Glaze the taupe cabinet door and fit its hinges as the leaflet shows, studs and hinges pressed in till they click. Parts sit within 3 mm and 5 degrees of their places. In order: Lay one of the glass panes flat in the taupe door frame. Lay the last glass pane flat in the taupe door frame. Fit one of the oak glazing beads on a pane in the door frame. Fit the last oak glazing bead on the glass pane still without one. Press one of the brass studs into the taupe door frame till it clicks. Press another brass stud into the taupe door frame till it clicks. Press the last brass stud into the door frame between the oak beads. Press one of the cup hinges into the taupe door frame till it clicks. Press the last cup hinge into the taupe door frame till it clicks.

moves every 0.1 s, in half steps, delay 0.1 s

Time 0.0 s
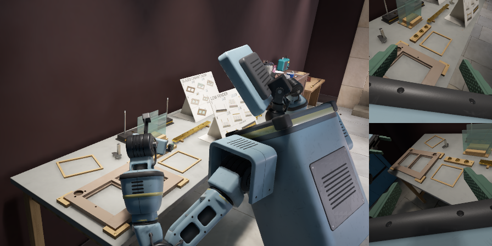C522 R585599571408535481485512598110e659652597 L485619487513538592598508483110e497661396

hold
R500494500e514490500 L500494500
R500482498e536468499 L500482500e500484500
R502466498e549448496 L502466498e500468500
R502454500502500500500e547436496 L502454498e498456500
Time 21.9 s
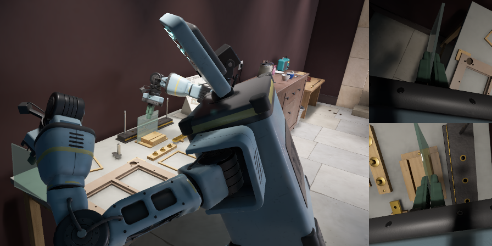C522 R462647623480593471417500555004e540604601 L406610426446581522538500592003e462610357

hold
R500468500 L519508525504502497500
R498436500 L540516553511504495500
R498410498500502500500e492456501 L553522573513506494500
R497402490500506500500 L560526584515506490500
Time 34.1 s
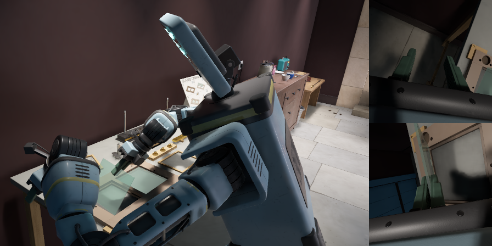C522 R448650482436574481546557568003e502623566 L406638426445581522537500593050e470617349

R504500497500498500500
R498504498498496498500
R494506499497496496500
R492508499495496493500
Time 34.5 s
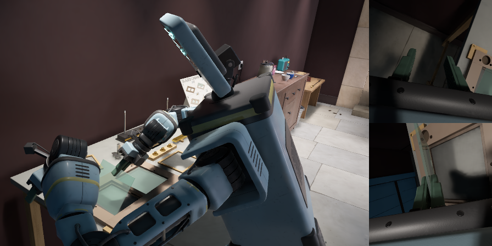C522 R448651481438575479546557568003e502623566 L406638426445581522537500593050e470617349

R492508499495494495500
R492506499496496498500
R494504499
hold
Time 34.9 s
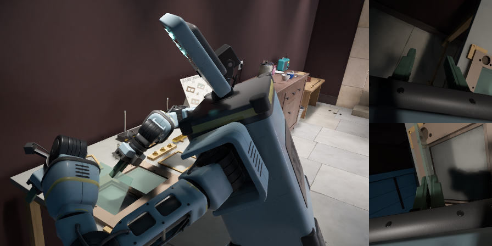C522 R446652481440576475546558568003e503623567 L406638426445581522537500593050e470617349

R498500500
hold
R498500500
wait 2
R498502500502500500540
R498502500502500500540
R500500500502502500540
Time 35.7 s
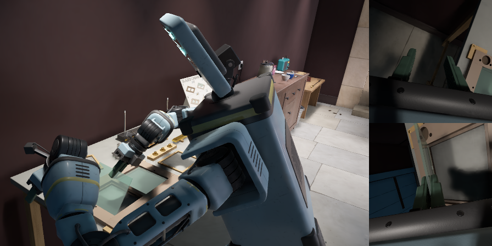C522 R446652481441577475546557568015e503623567 L406638426445581522537500593050e470617349

R500500500500502502528
R500500500500500502500
R500500500
R503506504
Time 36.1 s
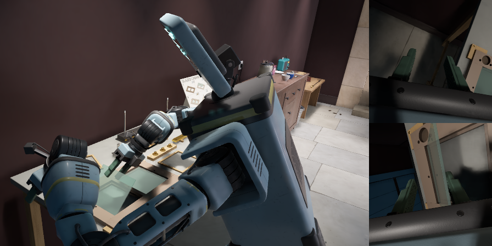C522 R446652481440576476546557568050e503624566 L406638426445581522537500593050e470617349

R508518513
R514526518
R516528520
R515528522e521508523
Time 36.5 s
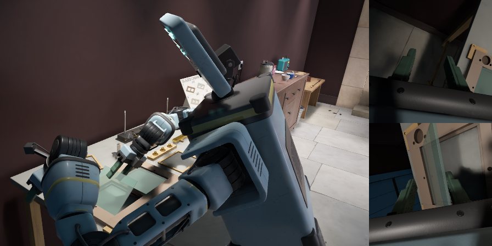C522 R448656484440576476546557568050e507626570 L406638426445581522537500593050e470617349

R516528520
R516528520
R516528520
R512526518
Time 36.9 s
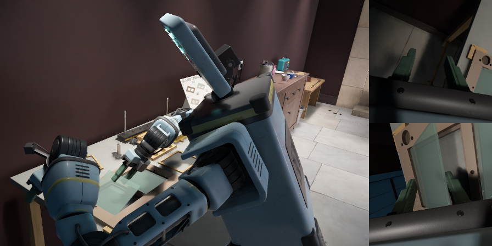C522 R451663489440576476546557568050e512629574 L406638426445581522537500593050e470617349

R510522513
R509514511
R507506509
R503502506
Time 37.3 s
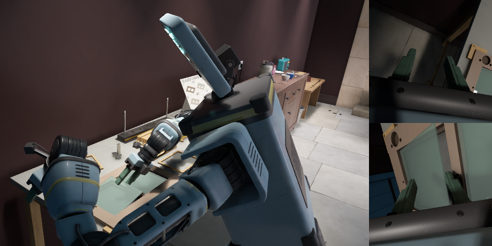C522 R453667492440576476546557568050e515631577 L406638426445581522537500593050e470617349

R503500506
R505498507
R507498509
R509496511
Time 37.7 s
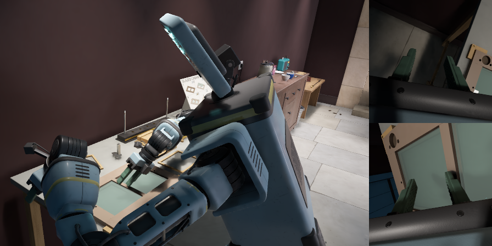C522 R454667493440576476546557568050e516630578 L406638426445581522537500593050e470617349

R509490511
R505490509e503486510
R501494504
hold
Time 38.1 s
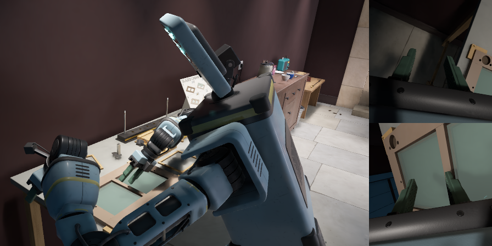C522 R456665495440576476546557568050e517628580 L406637426445581522537500593050e470617349

hold
hold
R503472506
R502440512500498500540
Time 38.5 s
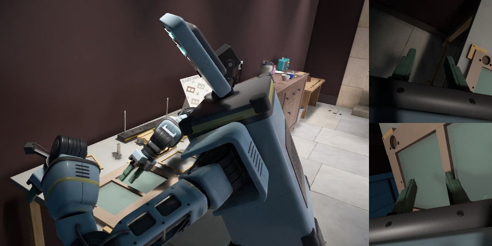C522 R456663496440576476546557568050e517627581 L406638426445581522537500593050e470617349

R490424527506490501500
R473428539512482502500e498434528
R449456550518472504500e505440527
R430486556521462507500e509458521
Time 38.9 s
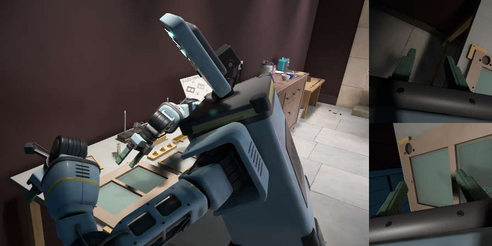C522 R450649504442577475535552578090e517615586 L406638426445581522537500593050e470617349

R424504557523458507500e504468513
R424508557523458507500
R424508557523458507500
R422506557525458507500
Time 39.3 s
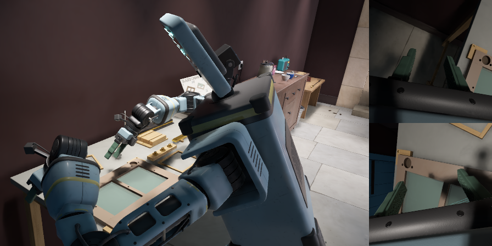C522 R433650516447579470505538592090e517609587 L406638426445581522537500593050e470617349

R424508557525458507500
R424508559525458507500
R424508559525458507500
R424508557525458507500
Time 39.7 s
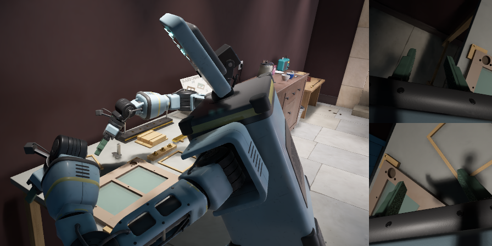C522 R416651528453582469474520594090e510607582 L406638426445581522537500593050e470617349

R426508557525460507500
R428508555523462507500
R442506547520468505500
R459504533516478504500
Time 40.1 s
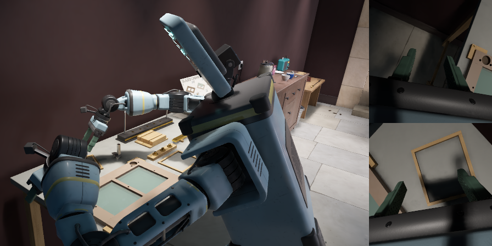C522 R401653539458585470448504585090e501606571 L406638426445581522537500593050e470617349

R479502520510488503500
R493500507
hold
hold
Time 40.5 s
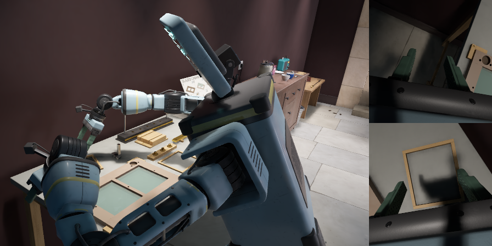C522 R399653542458586471443500582090e498606568 L406638426445581522537500593050e470617349

R495522495500500500506
R489544491
R484564486
R484572486500502502500
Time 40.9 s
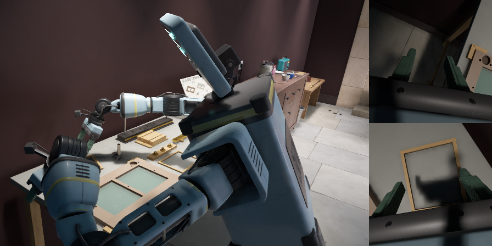C522 R396661540458586471443500582096e496610563 L406638426445581522537500593050e470617349

R488568486
R493558493
R496546498
R498534500500500500514
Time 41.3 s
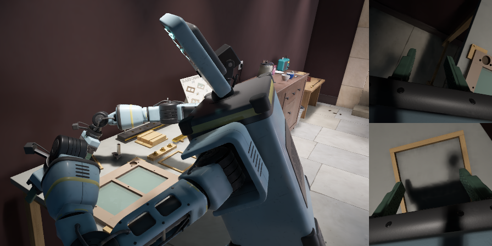C522 R394674538457585471444500583096e494616556 L406638426445581522537500593050e470617349

R500518500
hold
hold
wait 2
R500474500
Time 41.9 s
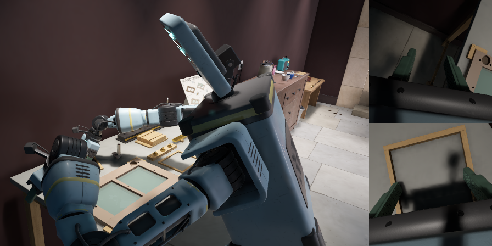C522 R394676538457585470444500583108e494617555 L406638426445581522537500593050e470617349

R500444498
R505418491500504500500
R515412478500510500500
R527420461500518500500
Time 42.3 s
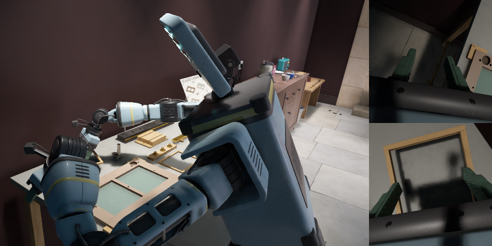C522 R395663537457586472445500584108e496610563 L406638426445581522537500593050e470617349

R539438447500526498500
R549450436500530500500
R552454428500532500500e511458522
R556466425500532498500
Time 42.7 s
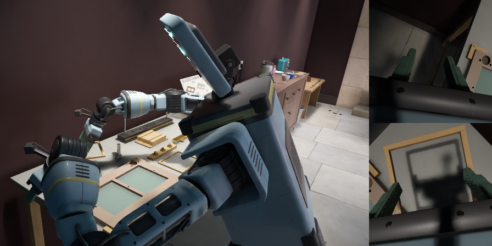C522 R405650525452586482463499593108e500601571 L406638426445581522537500593050e470617349

R558476425500534498500
R560486423500534500500
R561492421500532500500
R561496419498532498500
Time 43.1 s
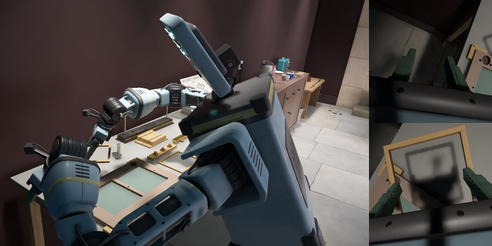C522 R418645508449586495488498599108e497597567 L406638426445581522537500593050e470617349

R561500421498534498500
R560500423500532498500e469492442
R562500423500532498500e470490436
R562500423500532498500
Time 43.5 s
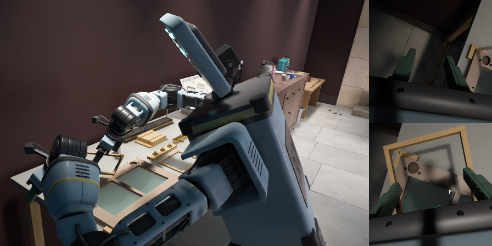C522 R431645491450586508512498599108e491596555 L406638426445581522537500593050e470617349

R558500427500530500500
R548500440500526500500
R536500456500518498500
R519500476500510498500
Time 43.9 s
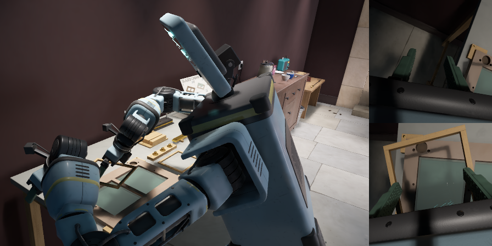C522 R443645477453586518533498594108e486596541 L406638426445581522537500593050e470617349

hold
hold
hold
hold
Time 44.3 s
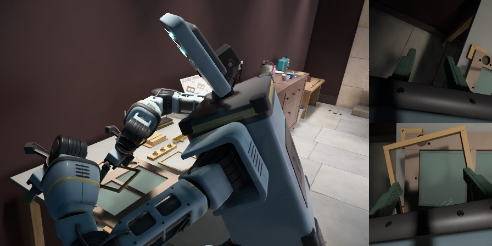C522 R444645475454587520535498593108e486596540 L406638426445581522537500593050e470617349

B500500499
B498496493
B494488481
B489480468
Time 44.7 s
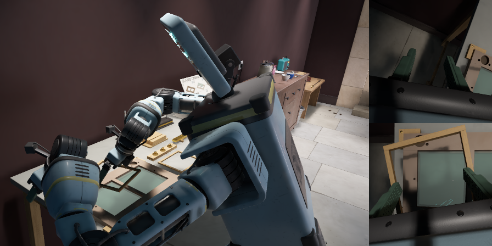C522 R446646479455587521538497593108e490596543 L407638431446581524540499592050e469617353

B485475457
B483472452
B484472452
B486475457
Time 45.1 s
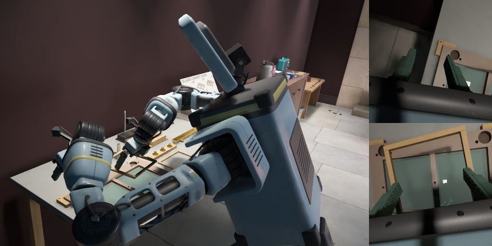C522 R461645505458587527550498586108e513596562 L416638463450581531552500585050e466617376

B489481467
B494489481
hold
hold
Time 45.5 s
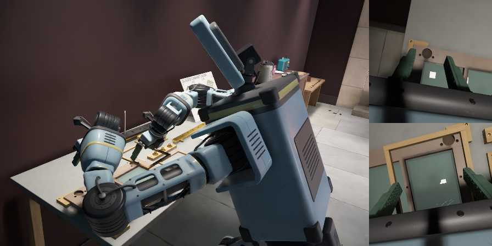C522 R470645517460587529556498583108e525596570 L421637478452581534558500582050e465617388

hold
hold
hold
hold
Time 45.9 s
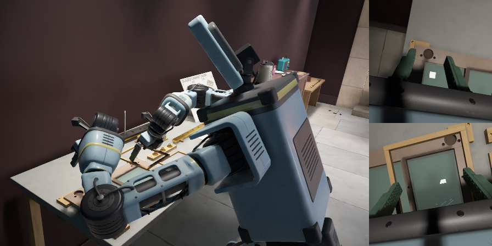C522 R469645516460587529556498583108e524596569 L421637477452581534558500582050e465617387

hold
hold
hold
R502526500
R502552500
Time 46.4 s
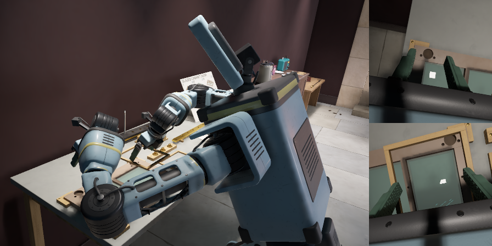C522 R469646516460587530556498583108e524597569 L421638477452581534558500582050e465617387

R502558502
R502546502
R502526500
hold
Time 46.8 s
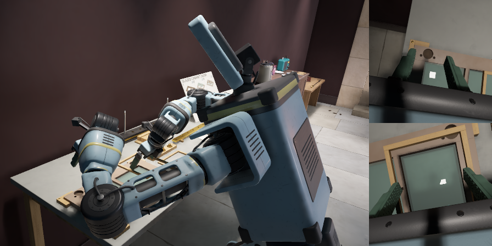C522 R469657516460587530556498583108e525603569 L421638477452581534558500582050e465617387

hold
hold
hold
R500522500
R500546502500500498500
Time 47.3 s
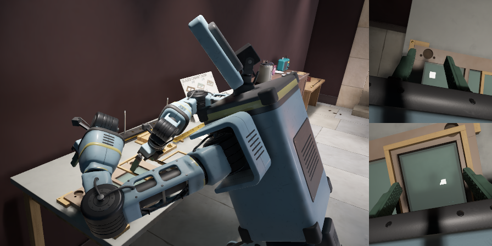C522 R469658516460587530556498583108e525604569 L421638477452581534558500582050e465617387

R502552502501500496500
R502546502
R502532500
R502520500
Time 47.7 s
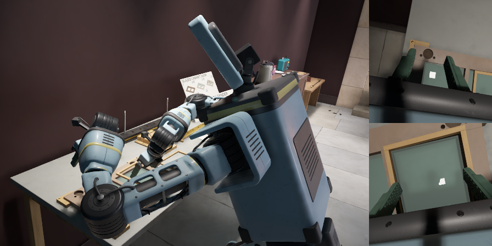C522 R469668517461587530556496583108e525609568 L421638477452581534558500582050e465617387

R500510500
R498508500
R496506499
R492502499
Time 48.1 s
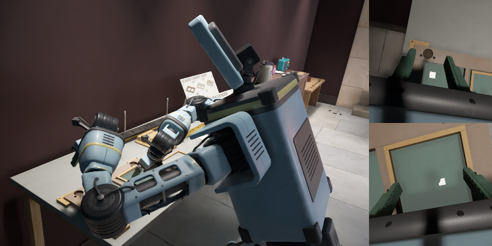C522 R469671517461587530556497583108e525611568 L421638477452581534558500582050e465617387

R492500497
R492500497
R496504499500500502500
R498508500497498506500
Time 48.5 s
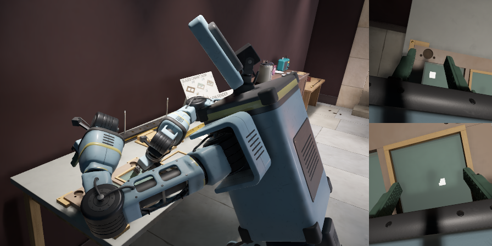C522 R468671516461587530556496583108e525611567 L421638477452581534558500582050e465617387

R498510500497498506500
R500510500497500506500
R500508500
R502506500500498502500
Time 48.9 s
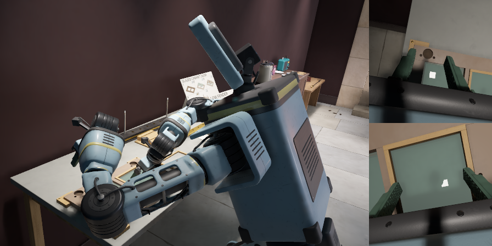C522 R468673516458586528556500583108e526612568 L421638477452581534558500582050e465617387

hold
R502502500
hold
hold
R500500500500500500490
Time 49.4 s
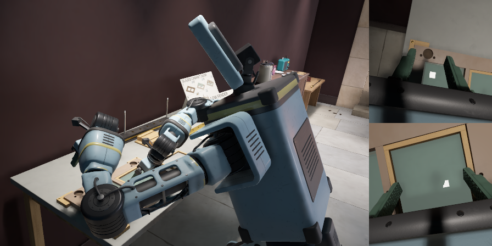C522 R468673516457586528556500583108e526612568 L421638477452581534558500582050e465617387

hold
hold
hold
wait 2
R500482500
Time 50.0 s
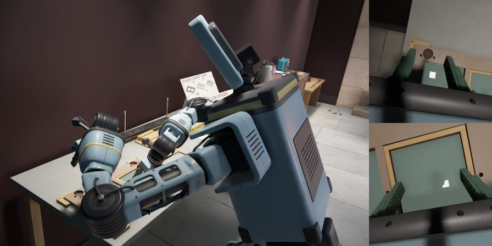C522 R468673516457586528556500583098e526612568 L421638477452581534558500582050e465617387

R500452502e497468508
R506434519500500500460e503456525
R516432546498500500460
R527448574498502498460
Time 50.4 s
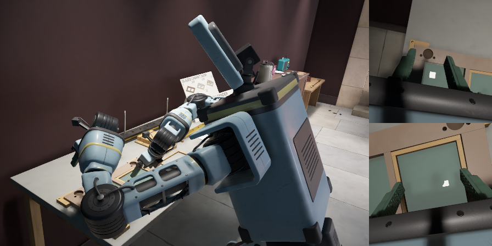C522 R469663519457586528555501583088e528605575 L421638477452581534558500582050e465617387

R532474593499500496460
R535494601499500496473
R535498603e570488582
R535496601498500498500e573482574
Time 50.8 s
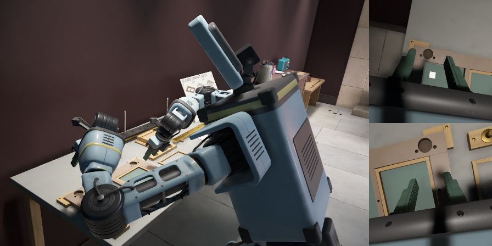C522 R477657540459587527556500583040e541601593 L421638477452581534558500582050e465617387

R537496602
R537498604499500496500
R535498603
R535496601498500498500
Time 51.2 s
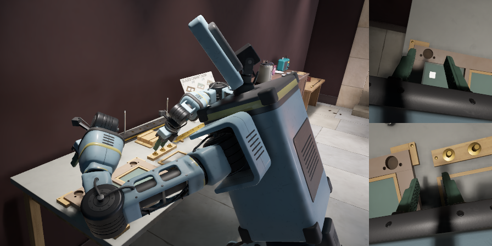C522 R484657562460588526556501583040e559599607 L421638477452581534558500582050e465617387

R537496602499500496500e587486541
R535498601e584486533
R535498601e583488527
R531498589498500498500e572494519
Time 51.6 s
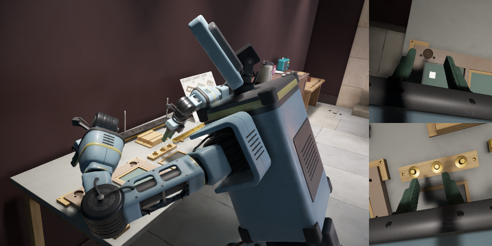C522 R492656585462589525555500583040e579597615 L421637477452581534558500582050e465617387

R524496568
R515498542500500498500
R506500519
R501500504
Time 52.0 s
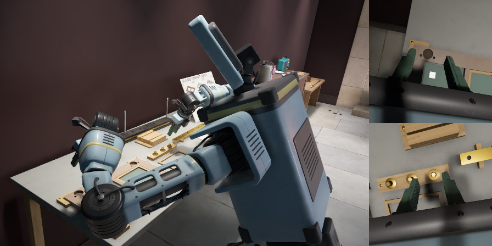C522 R497655598463590524555500583040e587597617 L421638477452581534558500582050e465617387

hold
hold
R494524501
R487548504
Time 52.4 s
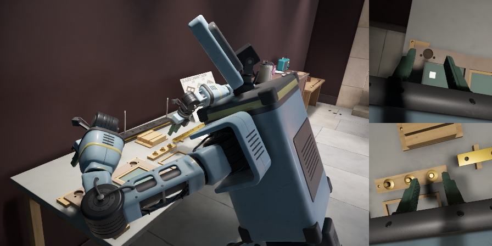C522 R496657598463590524555500583040e586598616 L421638477452581534558500582050e465617387

R485562506
R487562504500502500500
R494552501e486514496
R498536500e490510497
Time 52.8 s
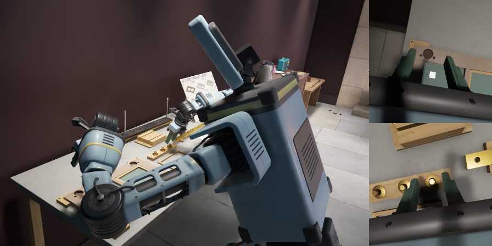C522 R494670599464590525556500583040e583603615 L421638477452581534558500582050e465617387

R498518500
hold
hold
R502500500500500500460
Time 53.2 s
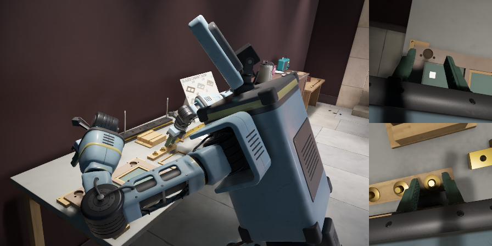C522 R493673599464590525556500583040e582604615 L421638477452581534558500582050e465617387

hold
hold
hold
hold
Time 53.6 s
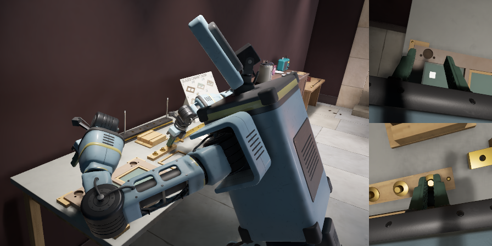C522 R494673599464590525556500583011e582604615 L421638477452581534558500582050e465617387

hold
R500470500 L521504523500512500540
R499438504500498500500 L546508548498524500500
R504416515502494502500 L564512567496532499500
R511408526501490504500e541458509 L573514578496536499500
